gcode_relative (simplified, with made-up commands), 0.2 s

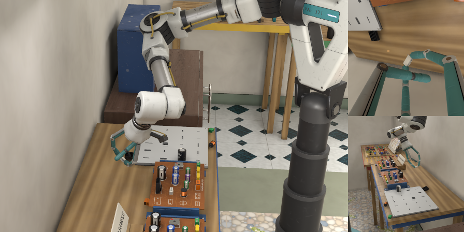R 474 -390 107, -8 -52 -85, 99 9 -15, 42, tips 0 46 164, 16 8 199, -17 9 199. Base. Camera 1398 826 1033, -61 -65 -45, -74 67 2

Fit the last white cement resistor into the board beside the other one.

G91 G1 X-5.7 Y41.5 Z6.2 A1.1 B-13.5 C-7.3 S27.1
